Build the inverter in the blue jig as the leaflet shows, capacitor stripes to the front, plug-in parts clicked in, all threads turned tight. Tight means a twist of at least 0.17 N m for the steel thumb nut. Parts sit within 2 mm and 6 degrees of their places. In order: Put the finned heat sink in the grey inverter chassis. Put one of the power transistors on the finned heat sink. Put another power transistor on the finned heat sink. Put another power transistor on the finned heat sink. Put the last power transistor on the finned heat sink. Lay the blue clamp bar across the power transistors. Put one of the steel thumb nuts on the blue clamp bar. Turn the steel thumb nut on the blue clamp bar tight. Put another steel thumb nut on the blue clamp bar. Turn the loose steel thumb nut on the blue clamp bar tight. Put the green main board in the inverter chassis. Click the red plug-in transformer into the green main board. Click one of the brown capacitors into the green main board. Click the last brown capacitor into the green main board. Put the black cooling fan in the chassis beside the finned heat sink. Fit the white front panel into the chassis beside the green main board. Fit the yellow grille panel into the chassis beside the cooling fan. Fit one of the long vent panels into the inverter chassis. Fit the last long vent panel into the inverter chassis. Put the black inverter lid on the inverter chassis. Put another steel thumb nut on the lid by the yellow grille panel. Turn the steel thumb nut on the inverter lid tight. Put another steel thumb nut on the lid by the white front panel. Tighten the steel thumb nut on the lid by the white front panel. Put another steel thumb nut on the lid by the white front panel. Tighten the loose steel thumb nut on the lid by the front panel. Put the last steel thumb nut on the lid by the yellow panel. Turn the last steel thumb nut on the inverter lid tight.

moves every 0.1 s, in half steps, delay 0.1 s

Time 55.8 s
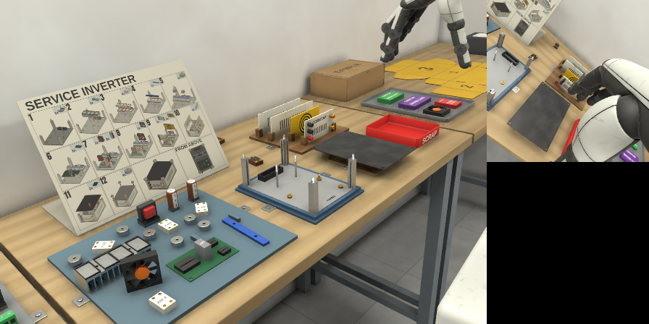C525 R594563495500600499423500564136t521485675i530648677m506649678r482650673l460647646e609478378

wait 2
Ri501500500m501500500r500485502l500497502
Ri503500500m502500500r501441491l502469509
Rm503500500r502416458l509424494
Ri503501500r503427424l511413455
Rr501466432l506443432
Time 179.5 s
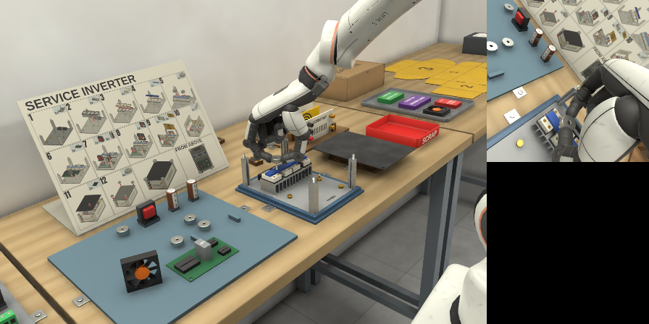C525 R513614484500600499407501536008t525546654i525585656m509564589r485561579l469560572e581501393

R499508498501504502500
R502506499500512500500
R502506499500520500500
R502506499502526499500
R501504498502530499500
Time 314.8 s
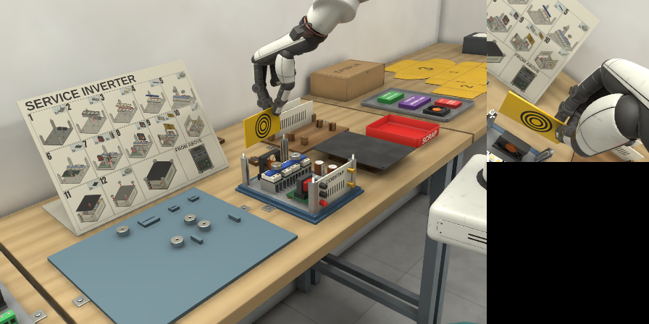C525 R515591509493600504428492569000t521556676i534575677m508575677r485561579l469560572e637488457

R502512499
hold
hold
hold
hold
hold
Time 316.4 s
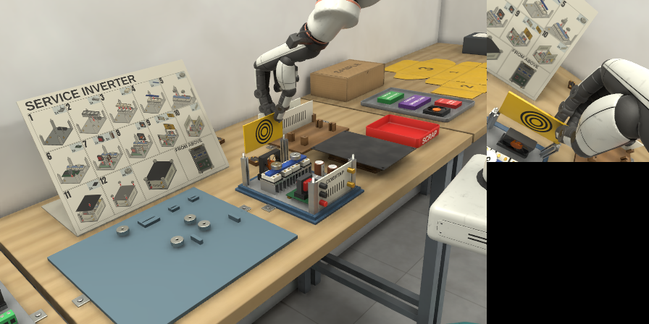C525 R515593508493600505431492572000t521556676i534575677m508575677r485561579l469560572e636488457

R502518499
R502520499
hold
hold
hold
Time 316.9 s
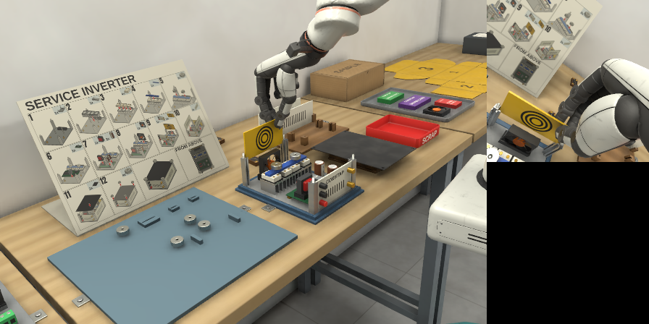C525 R515597508493600505431492572000t521556676i534575677m508575677r485561579l469560572e634488458

hold
R502510501498500499500
R501524502
R500538500499500498500
R502546499
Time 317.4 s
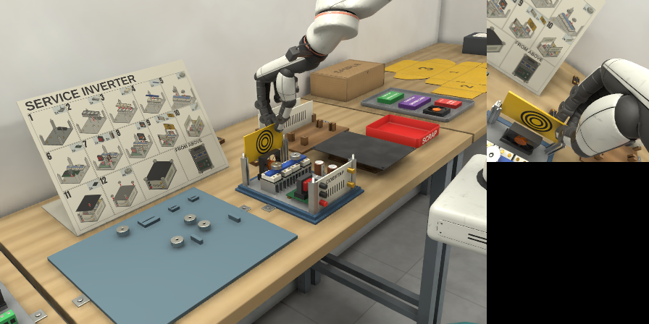C525 R515601508494600504431493572000t521556676i534575677m508575677r485561579l469560572e632488458

R502546499
R502540499
R502528499
R504518501
hold
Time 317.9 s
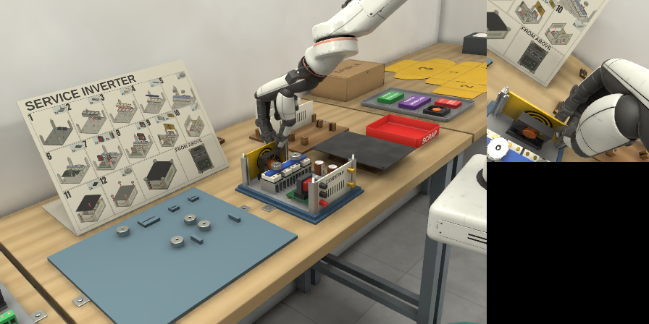C525 R515611508494600504431493572000t521556676i534575677m508575677r485561579l469560572e626488461

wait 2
Rt501511497i498494498m500495498
Rt499500500i500499500m500499500
Rt500499500i500501500m500501500
Rt500499500i500502500m500502500
Rt500499499i500502499m500502499
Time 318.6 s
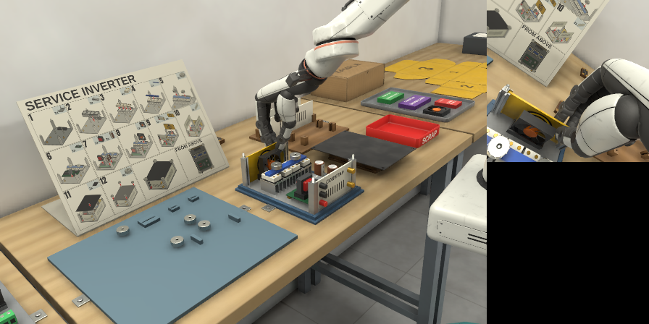C525 R515612508494600504431493572000t521554676i534576678m509576678r485561579l469560572e625489461

Rt500498500i500502500m500502500
Rt500495500i500507500m500506500r500497504l501497503
Rm500507500r501496505l500498504
Rm500506500r500497510l501497508
Rm500502500l501499505
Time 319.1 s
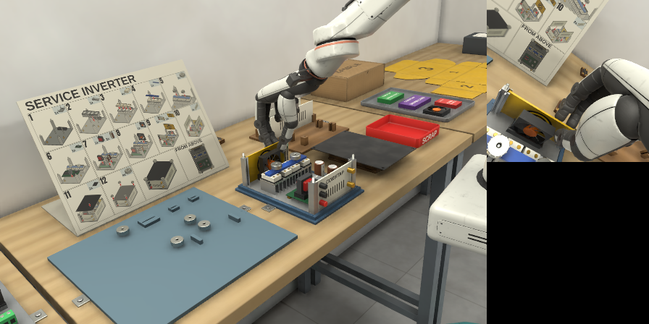C525 R515612508494600504431493572011t521550676i534583678m509583677r486558583l469558575e625489461

R501484502r500499505l502497505
R502456508r500500503l501498504
R508438529r500500503
R514436563r500500503l500500502
R520446592500500500500l500501502
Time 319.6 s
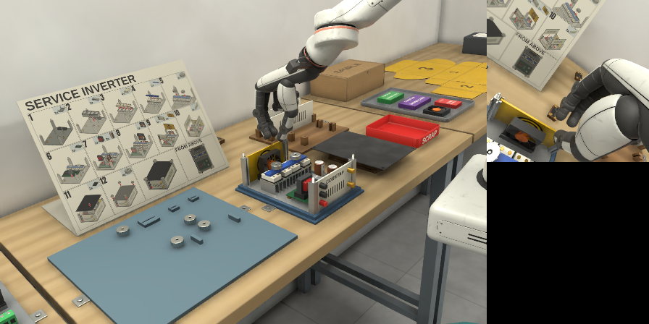C525 R516604511494600504431493572014t521549676i534584678m509585677r486557591l470554583e630488460

R523456610
R526466618502500501500r500500501
R524472620
R527476621
R527480621504500499500
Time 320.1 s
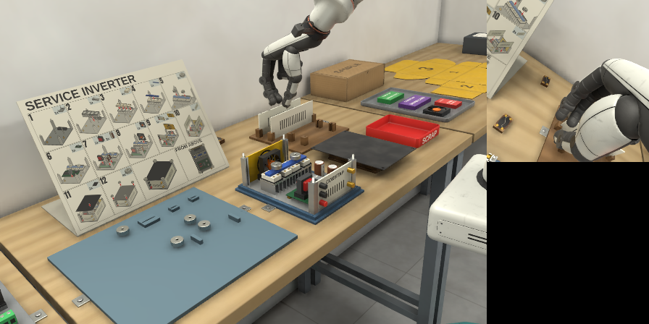C525 R521593540493600503431493572014t521549676i534584678m509585677r486557594l470555585e628488463

R527484623
R526488619504500501500
R526490619
R528490619
R527490621504502501500
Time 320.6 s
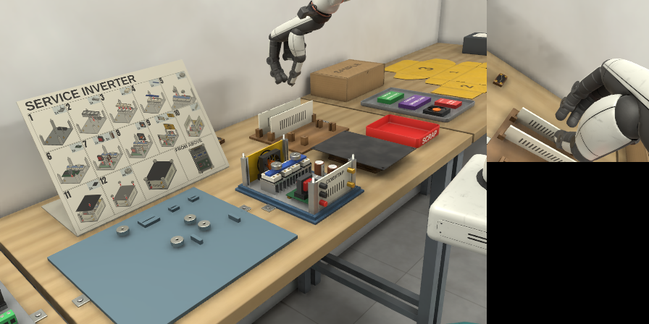C525 R527589573493600504431492572014t521549676i534584678m509585677r486557594l470555585e621491476

R526492619
R526494619504500501500
R526496619
R524496620
R524496620
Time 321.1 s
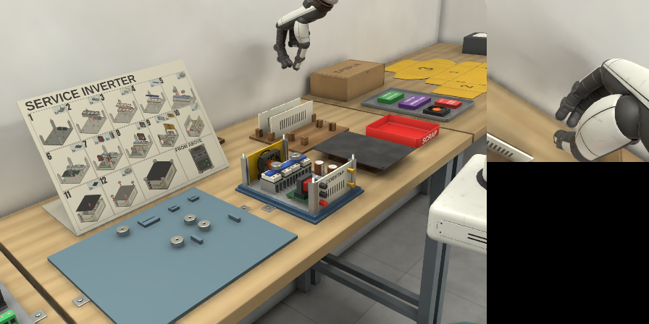C525 R534587607493600505431491571014t521549676i534584678m509585677r486557594l470555585e614500496

R525496616505500503500
R522498614
R519498603
R514498585504502501500m500506502
R507498569m501520507
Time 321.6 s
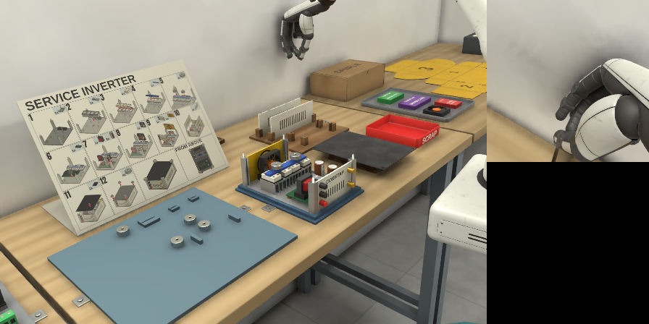C525 R541587637491599507430489570005t521549676i534584678m508567672r486557594l470555585e612517518

R500500556m502527509
R492498544t500502500m501532511
R498508507498500499500t499505500i500499501m502541514 B500500500
Rm501546514
R490506507m501545511
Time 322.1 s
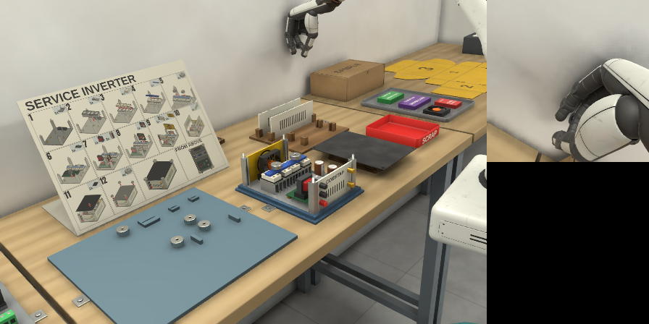C525 R545587644487598516431479569004t522548677i534583678m508563671r486557594l470555585e614516518

Rm499539507
Rm498538507
R479498514486500496500
R479498514
R481496512
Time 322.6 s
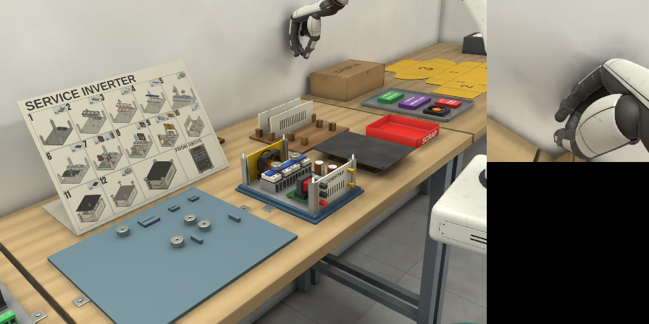C525 R546588643487598518430478568007t521551677i533581678m509576677r486557594l470555585e615515517

Rm497531505
R479494512
R480494510
R482494509
R484496509m498529504
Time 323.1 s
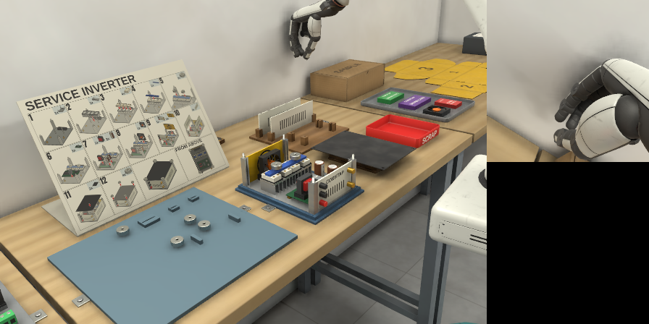C525 R546588642487598518431478569009t521551677i533581678m508580678r486557594l470555585e615514517

R486496508
R486494508
R490494503m499527504
R500492494
R508490485m499523503
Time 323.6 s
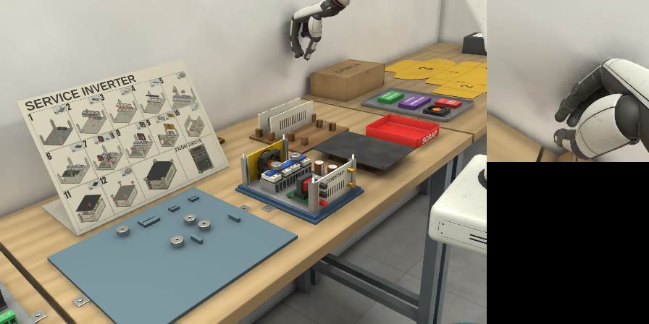C525 R547589641487598516431479569013t521551677i533581678m508588679r486557594l470555585e615513516

R513488482m500515502
R513492480m500505501
R509498481m501493500
R506498486m501480497
Rm501479496
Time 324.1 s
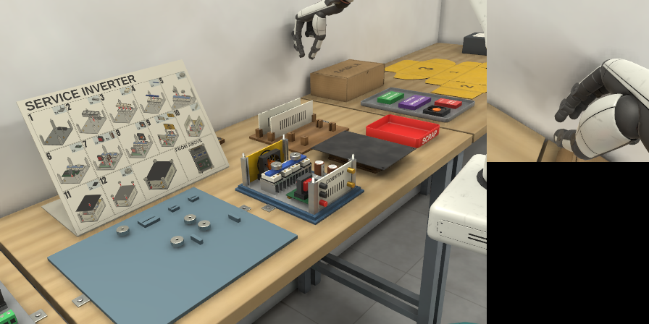C525 R550587637488599512430483570019t521551677i533581678m508601682r486557594l470555585e617510513

hold
Rm500493499
Rm500498500
Rm500499500
R501498496
R500496494
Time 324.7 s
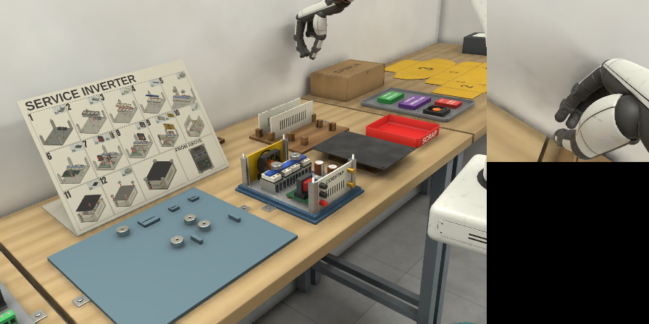C525 R551587637489599512430484570009t521551677i533581678m509582678r486557594l470555585e617510513

R500496494
hold
hold
hold
B499503500
B495510500
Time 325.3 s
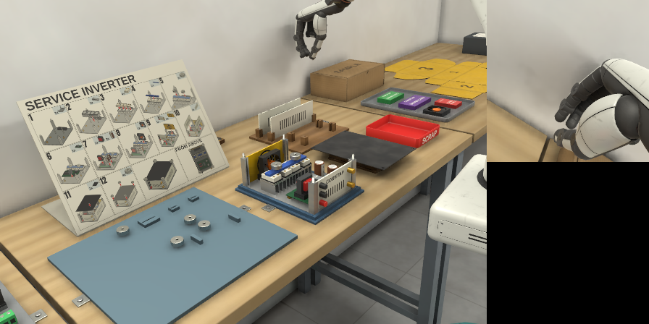C525 R551587636489599512430484570009t521551677i533581678m509582678r486557594l470555585e617510512

B489521500
B483532500
B478541500
B475548500
B472553500
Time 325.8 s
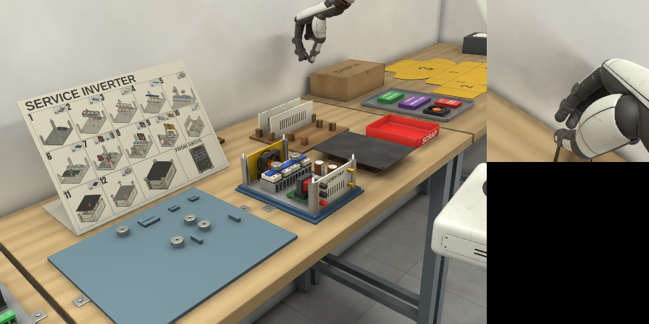C525 R548587622489599511430484570009t521551677i533581678m509582678r486557594l470555585e614510498

B471555499
B471555499
B473553500
B475548500
B479541500
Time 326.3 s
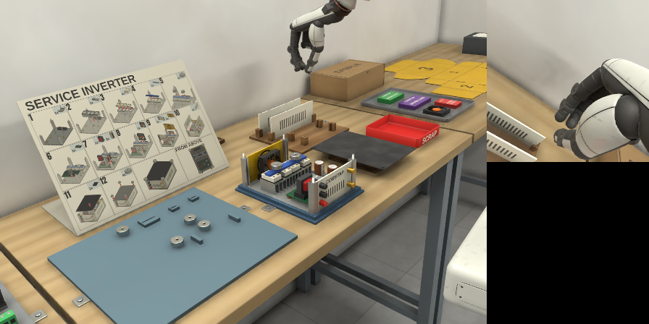C525 R541587589489599512431484570009t521551677i533581678m509582678r486557594l470555585e607510465

B483533500
B488522500
B494510500
hold
hold
